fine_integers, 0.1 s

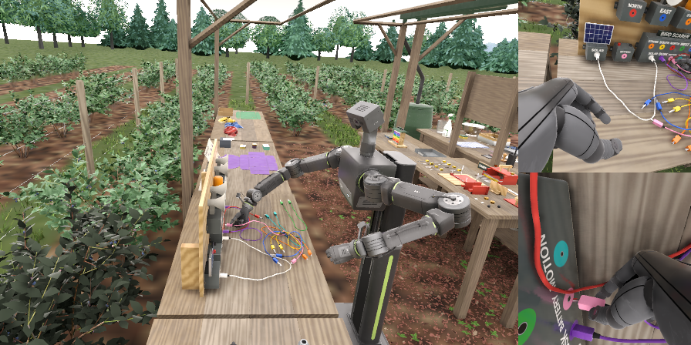R 661 -130 847, 66 72 -19, -8 -17 -98, 3, tips 12 27 105, 14 48 106, 5 37 56, -8 35 50, -18 34 45. L 269 376 1021, -5 -75 -66, -98 -9 18, 12, tips 12 -22 104, 13 -56 105, 5 -37 62, -8 -34 55, -18 -32 50. Base. Camera 653 1443 1739, -7 -93 -35, -100 6 5
66076,-12988,84669,-16889,6029,-5779,286,1193,2694,10541,1364,4789,10649,528,3691,5628,-840,3479,4985,-1829,3367,4523,26940,37648,102092,18178,-15304,6348,1190,1213,-2215,10437,1277,-5649,10527,496,-3679,6187,-801,-3397,5529,-1759,-3229,5022,0,0,0

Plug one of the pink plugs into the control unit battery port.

66626,-12888,84491,-16884,6089,-5722,32,1339,3584,10314,1493,3880,10360,529,3690,5637,-847,3478,4983,-1805,3362,4521,26948,37656,102085,18180,-15302,6340,1233,1190,-2204,10450,1266,-5612,10524,469,-3704,6142,-802,-3399,5530,-1741,-3231,5036,-2,-6,1
